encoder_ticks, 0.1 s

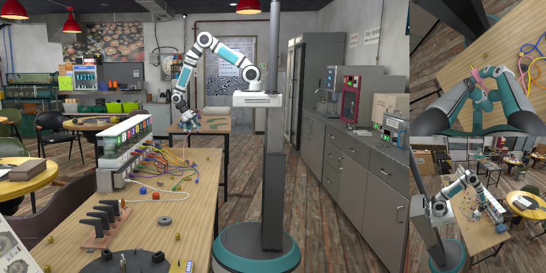R joints 0 47 111 -2 53 2, 406 -4 1021, -52 -3 -85, 85 0 -52, 39, tips 0 28 100, 14 -1 144, 16 22 108, -16 22 108, -13 0 144. Torso joints 919. Base. Camera 106 2040 1418, 12 -97 -21, -99 -12 -1
2044,2586,3306,2026,2655,2067,39,0,28,100,14,-1,144,16,22,108,-16,22,108,-13,0,144,919,0,0,2048

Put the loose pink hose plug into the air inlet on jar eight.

2030,2576,3290,2102,2680,2129,38,0,28,100,-1,0,135,15,22,109,-16,22,108,1,1,135,919,0,0,2048
